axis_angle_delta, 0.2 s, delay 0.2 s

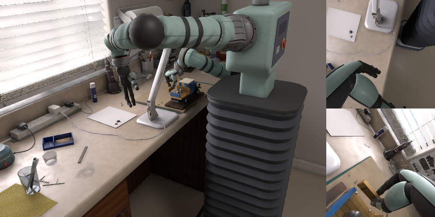R 402 -37 99, 2 -18 -98, 100 0 3, 0, tips 13 30 104, 14 46 106, 5 38 53. L 299 399 231, -71 41 -57, -49 29 82, 81, tips 13 10 103, 18 -89 104, 3 -90 105. Base. Camera -274 1112 612, 49 -76 -43, -85 -52 -4

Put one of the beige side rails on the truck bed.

right position: -0.6 -0.2 -0.3; rotation: -0.22 0.46 -0.86 3.0; thumb: 0.1 1.1 -0.4; index: 0.1 -1.1 -0.4; middle: 0.0 0.0 0.0
left position: 0.1 -0.1 0.0; rotation: 0.95 -0.05 -0.32 0.1
base: 0.0 0.0 0.0
